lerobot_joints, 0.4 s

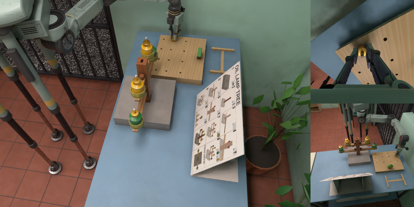R joints -57 93 90 79 87 90 -64, 800 175 74, 0 0 -100, 66 -76 0, 22. Torso joints 618. Base. Camera 518 -952 1033, 8 57 -82, 98 -18 -4
{"j1.pos": -56.7, "j2.pos": 92.9, "j3.pos": 90.0, "j4.pos": 79.4, "j5.pos": 87.2, "j6.pos": 90.3, "j7.pos": -63.7, "grip.pos": 18, "t1.pos": 618.0, "forward.pos": 0.0, "left.pos": 0.0, "turn_left.pos": 0.0}

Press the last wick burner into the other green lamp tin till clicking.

{"j1.pos": -56.5, "j2.pos": 92.9, "j3.pos": 90.1, "j4.pos": 79.1, "j5.pos": 87.1, "j6.pos": 90.4, "j7.pos": -63.4, "grip.pos": 0, "t1.pos": 618.0, "forward.pos": 0.1, "left.pos": -0.1, "turn_left.pos": 0.0}
